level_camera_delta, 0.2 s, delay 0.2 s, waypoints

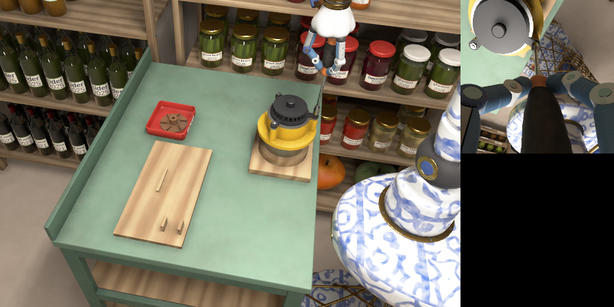R 240 560 802, 6 100 -2, 98 -6 -18, 18, tips 0 -14 146, 17 9 145, -16 9 146. Base. Camera 879, 2 73 68, 100 -3 0

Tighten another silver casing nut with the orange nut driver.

R500490499500463500486t500506497i473495485m527494485 B500500500
